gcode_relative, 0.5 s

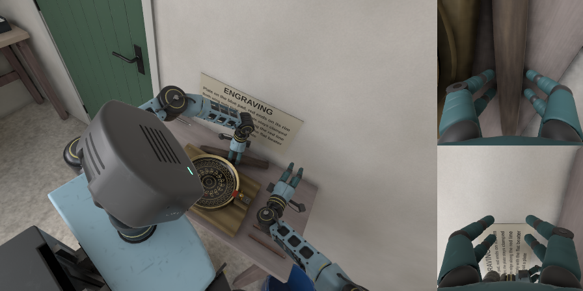R 586 -137 171, 98 18 0, 0 0 -100, 49, tips 18 -33 131, 19 33 131, -19 33 131, -19 -33 131. L 578 112 22, 0 0 -100, 86 50 0, 50, tips 19 33 131, 19 -33 131, -19 -33 131, -19 33 131. Base. Camera 20 -158 855, 52 34 -79, 68 -72 13

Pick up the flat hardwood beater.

T1 G91 G1 X0.0 Y0.0 Z0.0 A0.0 B0.0 C0.0 S48.9
T2 G91 G1 X0.2 Y-0.3 Z-2.6 A0.0 B0.0 C0.0 S40.7
T2 M100 (thumb) 0.0 -5.0 0.0
T2 M100 (index) 0.0 5.1 0.1
T2 M100 (middle) 0.0 5.1 0.1
T2 M100 (ring) 0.0 -5.4 0.1
